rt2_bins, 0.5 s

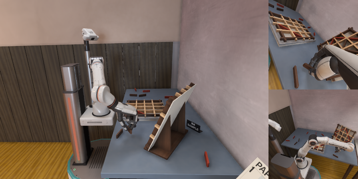R 351 -471 69, 6 3 -100, 87 48 7, 5, tips 21 54 176, 33 80 178, 9 80 177, -14 57 87, -30 57 78. Base. Camera 428 -1278 554, -4 96 -29, 100 3 -3

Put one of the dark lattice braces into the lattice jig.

0 164 209 140 130 129 146 255 128 128 128 128 128 128 128 128 128 127 129 123 128 129 125 128 128 128
